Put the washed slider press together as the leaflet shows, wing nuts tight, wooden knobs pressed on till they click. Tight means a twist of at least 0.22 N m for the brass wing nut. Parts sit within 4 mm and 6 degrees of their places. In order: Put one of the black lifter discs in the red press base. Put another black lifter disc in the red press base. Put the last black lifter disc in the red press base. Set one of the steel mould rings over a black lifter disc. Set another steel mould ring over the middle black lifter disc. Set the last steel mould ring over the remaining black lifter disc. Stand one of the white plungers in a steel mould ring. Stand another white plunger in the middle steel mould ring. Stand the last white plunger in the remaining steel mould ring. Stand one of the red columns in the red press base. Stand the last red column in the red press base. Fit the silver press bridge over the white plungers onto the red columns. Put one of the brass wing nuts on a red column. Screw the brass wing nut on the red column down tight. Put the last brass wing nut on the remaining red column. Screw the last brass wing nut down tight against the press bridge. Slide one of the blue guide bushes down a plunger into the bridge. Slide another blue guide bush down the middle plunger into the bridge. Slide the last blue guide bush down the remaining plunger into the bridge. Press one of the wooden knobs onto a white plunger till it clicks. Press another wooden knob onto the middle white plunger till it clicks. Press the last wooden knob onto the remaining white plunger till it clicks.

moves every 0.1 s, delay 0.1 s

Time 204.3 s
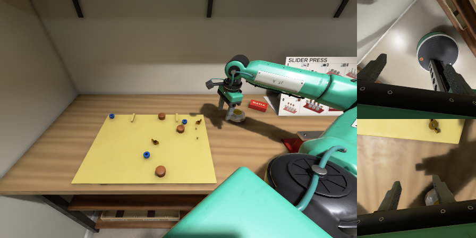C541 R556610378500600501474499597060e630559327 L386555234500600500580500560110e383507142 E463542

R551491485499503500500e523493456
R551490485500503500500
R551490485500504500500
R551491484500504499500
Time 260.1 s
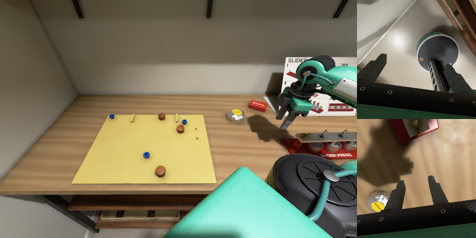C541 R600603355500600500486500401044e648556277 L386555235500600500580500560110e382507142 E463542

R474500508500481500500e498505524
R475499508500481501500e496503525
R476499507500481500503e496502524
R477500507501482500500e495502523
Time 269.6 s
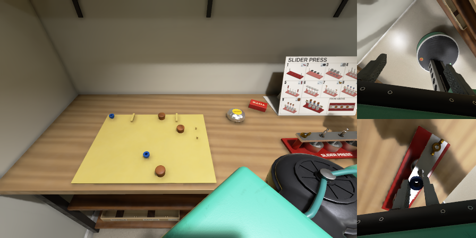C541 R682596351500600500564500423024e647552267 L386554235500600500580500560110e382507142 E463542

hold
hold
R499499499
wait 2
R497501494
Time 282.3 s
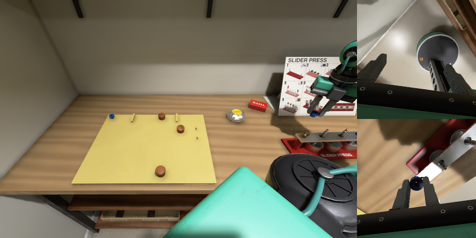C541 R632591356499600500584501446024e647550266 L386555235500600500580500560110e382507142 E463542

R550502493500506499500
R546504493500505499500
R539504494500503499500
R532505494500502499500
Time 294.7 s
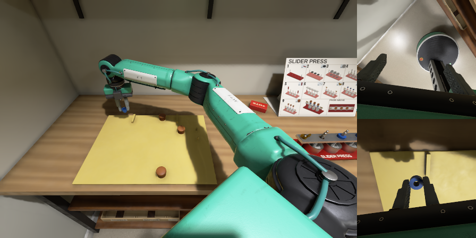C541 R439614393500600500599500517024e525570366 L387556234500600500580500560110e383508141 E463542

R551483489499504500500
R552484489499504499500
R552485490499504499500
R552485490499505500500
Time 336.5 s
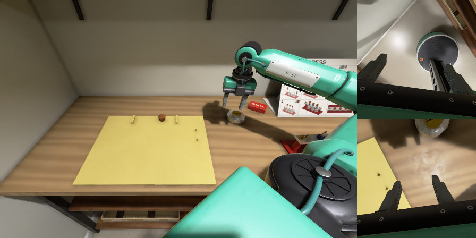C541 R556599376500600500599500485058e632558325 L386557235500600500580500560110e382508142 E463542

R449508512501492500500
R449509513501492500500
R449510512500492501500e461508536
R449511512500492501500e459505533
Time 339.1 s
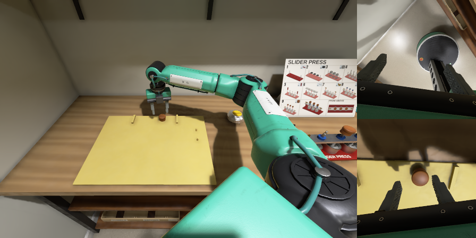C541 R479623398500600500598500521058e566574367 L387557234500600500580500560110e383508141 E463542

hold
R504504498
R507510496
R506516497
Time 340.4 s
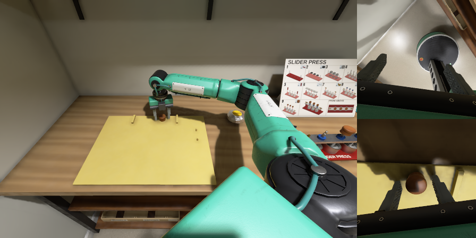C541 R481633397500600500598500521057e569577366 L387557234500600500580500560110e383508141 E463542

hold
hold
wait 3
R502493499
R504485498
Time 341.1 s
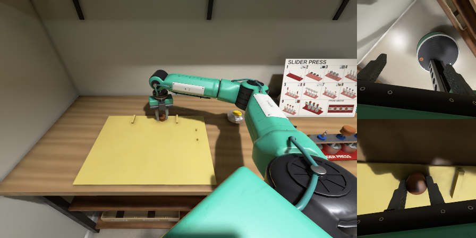C541 R481633397500600500598500521036e569578366 L387557234500600500580500560110e383508141 E463542

R514477495500501500500
R525473492500502500500
R537473489500503500500
R546477487500504499500
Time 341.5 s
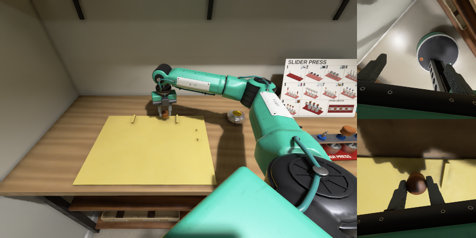C541 R487624395499600500598500520036e575574365 L387557234500600500580500560110e383508141 E463542

R550479486499505499500
R550481486499505500500
R550482486499505500500
R550482485499506500500
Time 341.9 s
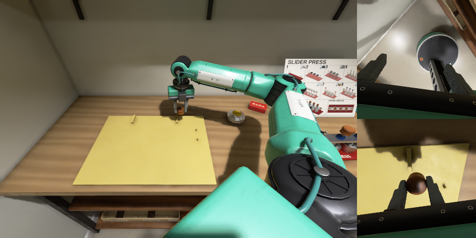C541 R507614389500600501599500513036e594569358 L387557234500600500580500560110e382508141 E463542

R551483485500507500500
R551484485500507499500
R551485485499507499500
R551486485499507500500
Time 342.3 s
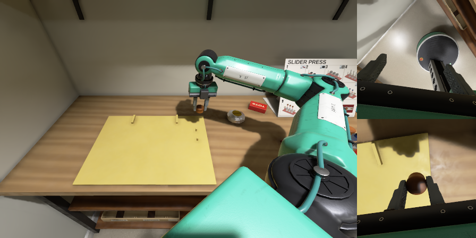C541 R529607383500600501600500503036e613564346 L386557234500600500580500560110e382508141 E463542

R551487485500507500500
R552488485500507499500
R552488485500508499500
R552489485500508500500e528493455
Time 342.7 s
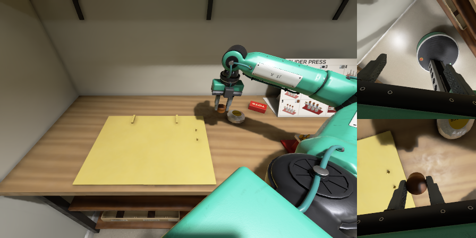C541 R552602377500600500600500493036e629559328 L386557234500600500580500560110e382508142 E463542

R551490485499508500500
R552492485499508500500
R552493485500508499500
R552493485500508499500
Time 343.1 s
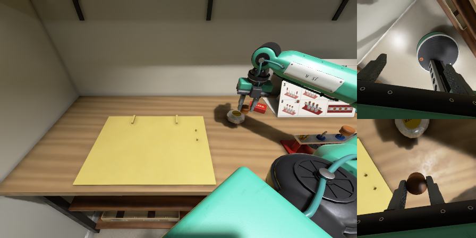C541 R574598370499600500598500480036e641556307 L386557235500600500580500560110e382508142 E463542

R552495484500507500500
R553496484500507500500e510498454
R553497485500507499500e507501459
R552498485500507499500e505501461
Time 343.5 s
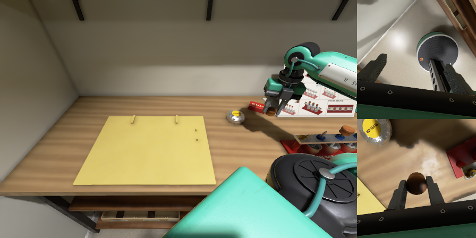C541 R597596364499600500595501469036e646554287 L386557235500600500580500560110e382508142 E463542

R552499485500506499500e503499463
R551500485500505500500e501498467
R548501485500505500500e500501472
R544501487500505499500e500502476
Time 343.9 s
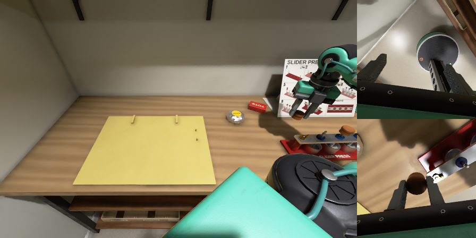C541 R620596358499600500592501461036e648554271 L386557235500600500580500560110e382508142 E463542

R537503489500503499500
R530505491500502499500
R522506493
R514507495500501500500
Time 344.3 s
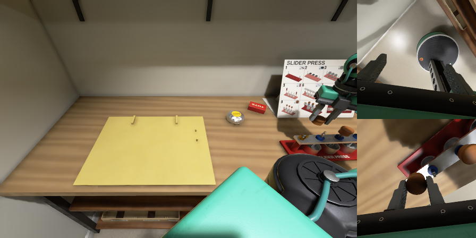C541 R637599353500600500590500456036e647555262 L386558235500600500580500560110e381508142 E463542

R507505497
R504503498
hold
hold
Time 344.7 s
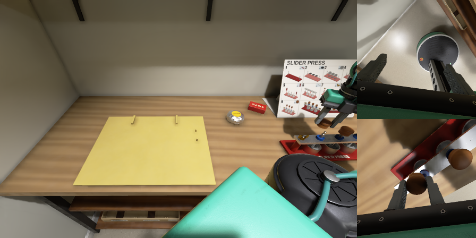C541 R641601352500600500589500455036e647555260 L386558235500600500580500560110e382508142 E463542

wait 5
R499499499
hold
R499499499
hold
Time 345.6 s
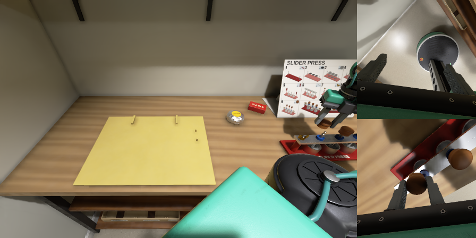C541 R641601351500600500589500455036e647555260 L386558235500600500580500560110e382508142 E463542

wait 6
R503501494
R505502489
R505503489e499506490
R504504491e499505492
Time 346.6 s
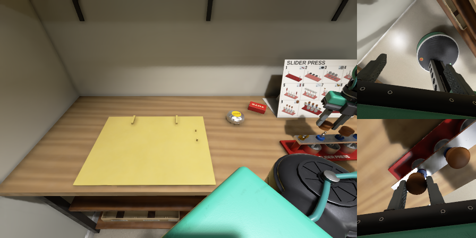C541 R642602349500600500589500455036e647555258 L386558235500600500580500560110e382508142 E463542

R503505494e499501494
R501505498e500502498
R499505500
R499506500
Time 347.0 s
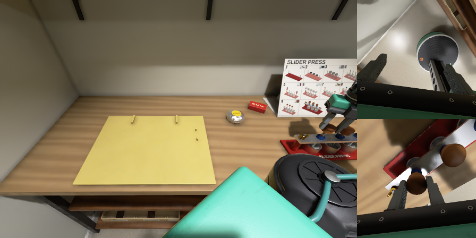C541 R643604347500600500589500455036e647557255 L386557235500600500580500560110e382508142 E463542

R500507499
R500505499
R500502499
R500502499
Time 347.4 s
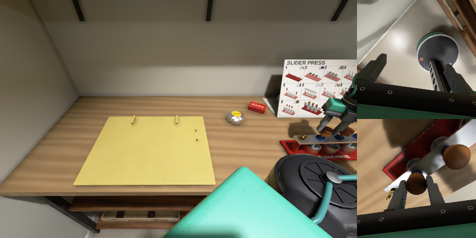C541 R643607347500600500589500455036e647558255 L386558235500600500580500560110e382508142 E463542

hold
hold
R500505500
R500509500
R500511500
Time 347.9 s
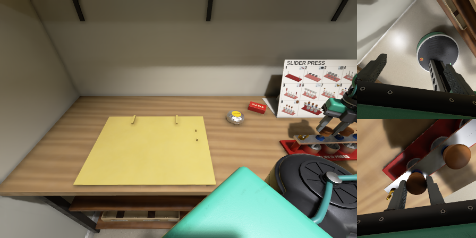C541 R643607347500600501589500455036e647558256 L386558235500600500580500560110e382508142 E463542

R501512500
R501512500
hold
R501504500
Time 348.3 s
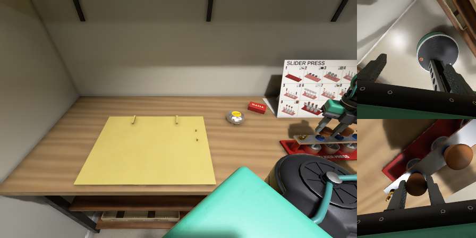C541 R643608347500600501589500455037e647558256 L386558235500600500580500560110e382508143 E463542

R501499500
R500494500
R500489500
R499488499
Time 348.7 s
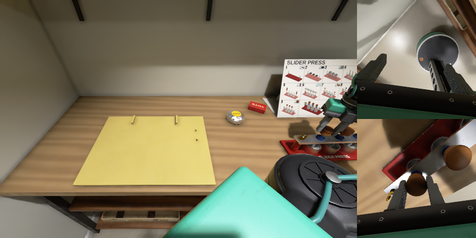C541 R643607347500600500589500455036e646557255 L386558235500600500580500560110e381508142 E463542

R499490498e500501501
R500494499
hold
hold
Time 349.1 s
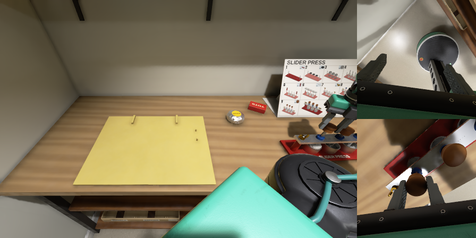C541 R643603347500600500589500455036e647557255 L386557235500600500580500560110e382508142 E463542

R500499499
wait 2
R500503499
R500508499
R500509500
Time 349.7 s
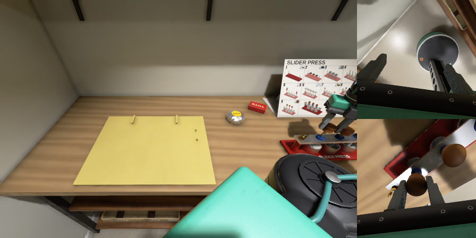C541 R643604347500600500589500455036e647557255 L386557235500600500580500560110e382508142 E463542

R499507500
R499505499
R500503499
hold
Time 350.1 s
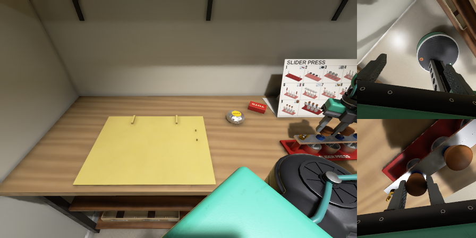C541 R643608347500600500589500455036e647557255 L386557235500600500580500560110e382508142 E463542

R500501499500500500511
hold
hold
hold
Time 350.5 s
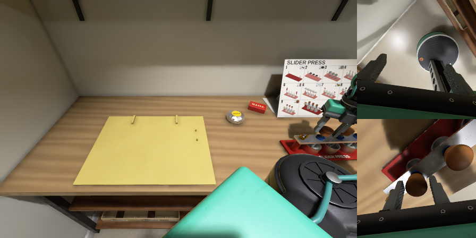C541 R643608347500600500589500455047e647557255 L386558235500600500580500560110e382508142 E463542

R500498499
R500493499
R500487499500500500513
R500477498
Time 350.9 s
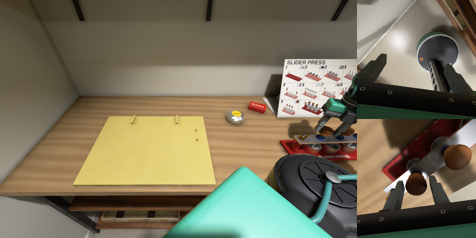C541 R643606347500600500589500455050e647557255 L386557235500600500580500560110e382508142 E463542

R501469494500500500510e499493496
R505467482e497495486
R509469471e495495477
R511474465e493495470
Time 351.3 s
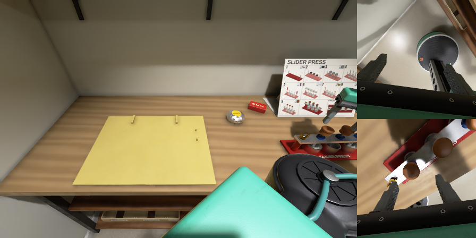C541 R645593342500600500589500455070e646554252 L386557235500600500580500561110e382508142 E463542

R511479464e495518475
R511484465e498549487 Le500500499
R509491474e499549498
R504497488e499524500
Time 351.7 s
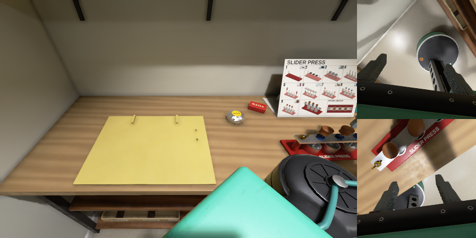C541 R649585327499600501589501455070e644563243 L386557235500600500580500560110e382508143 E463542

Re500506502
R499499500
hold
hold
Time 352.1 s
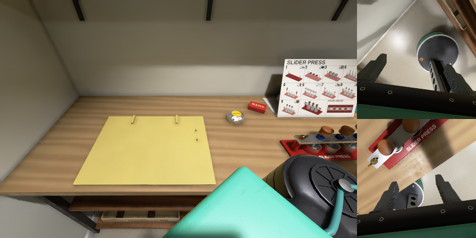C541 R650585325499600500589500455070e644569242 L386557235500600500580500560110e382508142 E463542

hold
R500500500
hold
hold
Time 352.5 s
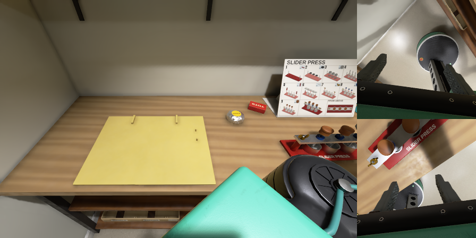C541 R650585325499600500589500455070e644569243 L386557235500600500580500560110e382508142 E463542

hold
hold
hold
hold
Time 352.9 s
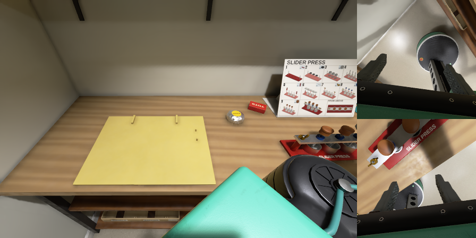C541 R650585325499600500589500455070e644569243 L386557235500600500580500560110e382508142 E463542

done
